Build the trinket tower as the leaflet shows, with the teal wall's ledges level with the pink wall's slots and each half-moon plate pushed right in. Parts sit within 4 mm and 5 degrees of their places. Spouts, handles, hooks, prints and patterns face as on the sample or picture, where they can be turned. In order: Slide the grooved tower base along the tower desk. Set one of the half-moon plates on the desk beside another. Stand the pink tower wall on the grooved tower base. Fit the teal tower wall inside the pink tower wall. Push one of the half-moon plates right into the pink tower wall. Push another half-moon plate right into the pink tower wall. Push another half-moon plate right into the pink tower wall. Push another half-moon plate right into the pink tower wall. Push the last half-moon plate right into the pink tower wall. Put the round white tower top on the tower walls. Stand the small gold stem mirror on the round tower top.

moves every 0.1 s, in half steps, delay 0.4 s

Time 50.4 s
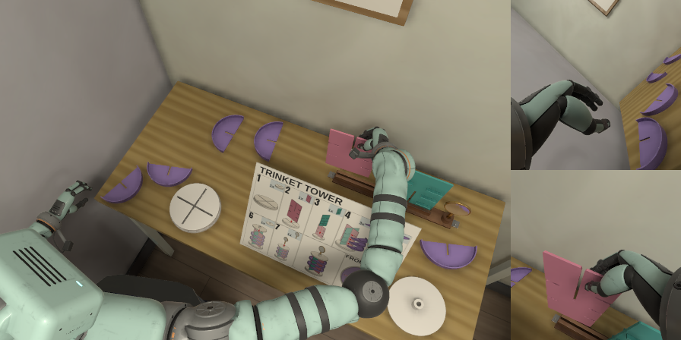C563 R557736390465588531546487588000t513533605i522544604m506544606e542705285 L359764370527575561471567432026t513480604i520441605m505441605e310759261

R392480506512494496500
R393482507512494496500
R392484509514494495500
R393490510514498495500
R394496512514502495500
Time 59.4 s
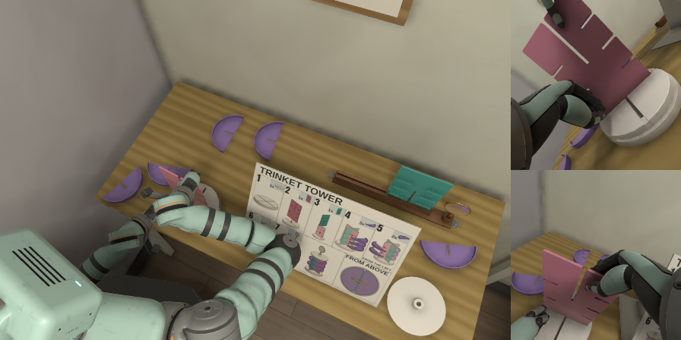C563 R437753371469590530559493581000t513533605i522544604m506545606e503742317 L417793370525587543456550425000t513463602i519456604m505456603e340773285

L499498498t500503501m500499501
hold
L499506498
L499514498
L499516498502500499500
R499498498 L499516498
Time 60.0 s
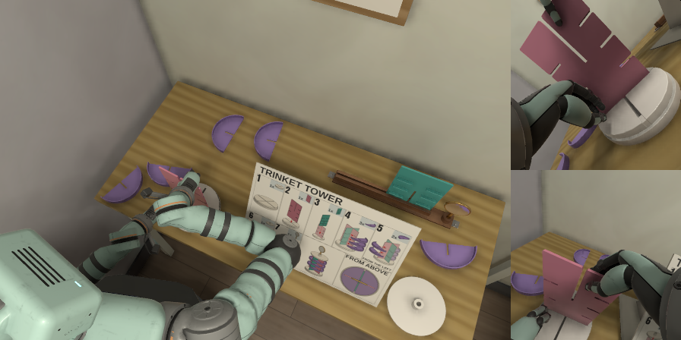C563 R437754371469590530559493581000t513533605i522544604m506545606e503742317 L417793370525587543456550425003t512468604i520452605m505452605e339773287

L499514498
L499514498
Lt500504501
L498510501t500507502
Lt500510503
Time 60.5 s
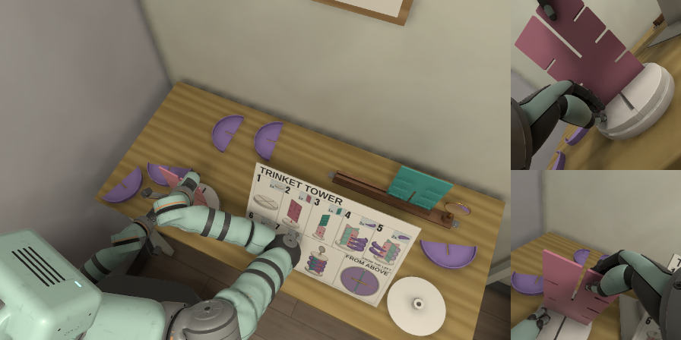C563 R437754371469590530559493581000t513533605i522544604m506545606e503742317 L417797370526586543456550426002t512467604i520452605m505453605e339773285

Lt500512504
Lt499514504
Lt499516505
Lt499518505
Lt498519505
